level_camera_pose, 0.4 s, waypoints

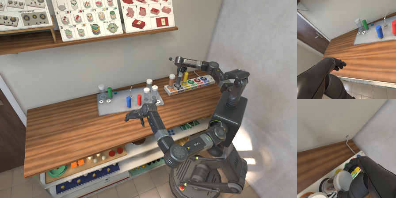R 367 1047 1540, -1 100 0, 65 1 76, 51, tips 14 10 124, 24 76 126, 6 77 125, -10 43 56, -22 42 51. L -43 955 809, 0 100 0, 86 0 -52, 96, tips 15 12 123, 21 -106 124, 4 -106 125, -13 -107 122, -28 -104 102. Base. Camera 2064, 3 68 74, 100 -4 0
R592762635499600500565501576051t500500500i500500500m500500500r500500500l500500500 L489739452500600500586500448096t500500500i500500500m500500500r500500500l500500500 B500500500

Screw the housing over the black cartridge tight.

R591762634500600500590500544036t504516499i499491499m500491498
